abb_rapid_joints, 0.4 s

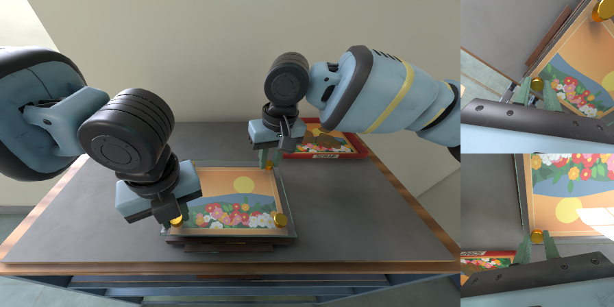R joints 129 27 -88 98 96 -95 -119, 511 -101 82, 1 -2 -100, -19 98 -2, 25. L joints 145 33 -101 129 107 -81 118, 366 106 80, 0 2 -100, 42 -91 -2, 25. Torso joints 330. Base. Head 0 44. Camera 221 0 394, 72 0 -69, 0 -100 0
T_ROB_R: MoveAbsJ [129.3,27.2,-87.6,98.2,96.4,-95.4,-119.3], vmax, fine, tool0;
T_ROB_R: g_MoveTo 24.6;
T_ROB_L: MoveAbsJ [145.5,32.8,-100.7,128.7,106.7,-80.8,117.5], vmax, fine, tool0;
T_ROB_L: g_MoveTo 24.9;
Set_torso [330.0];
Set_base [0.0,0.0,0.0];
Set_head [-0.1,44.0];

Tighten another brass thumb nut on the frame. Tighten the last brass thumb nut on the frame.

T_ROB_R: MoveAbsJ [130.7,27.3,-89.6,98.5,97.5,-93.8,-64.4], vmax, fine, tool0;
T_ROB_R: g_MoveTo 14.5;
T_ROB_L: MoveAbsJ [140.3,33.3,-95.7,128.6,104.7,-85.2,63.9], vmax, fine, tool0;
T_ROB_L: g_MoveTo 15.3;
Set_torso [330.9];
Set_base [0.0,0.2,0.0];
Set_head [-0.2,44.0];
